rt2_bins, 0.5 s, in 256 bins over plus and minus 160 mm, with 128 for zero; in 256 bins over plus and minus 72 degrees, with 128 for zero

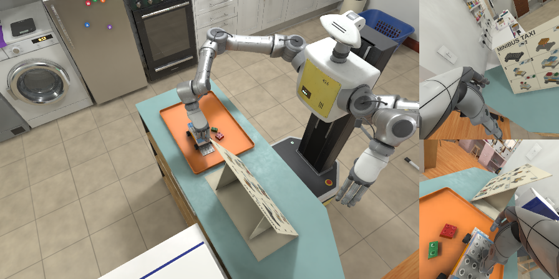R 677 -106 86, 3 -2 -100, 1 100 -2, 31, tips 14 18 123, 16 84 124, 7 47 80, -11 44 71. L 423 461 290, 0 -1 -100, -91 -42 0, 104, tips 9 10 133, 25 -112 135, 6 -113 135, -11 -113 131. Base. Camera 977 633 1089, -25 -55 -79, -88 47 -5

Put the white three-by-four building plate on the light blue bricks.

0 128 104 128 128 128 128 171 128 127 129 128 128 128 128 128 128 128 128 128 128 128 128 128 128 128 0 128 128 128 128 128 128 128 128 128 128 128 128 128 128 128
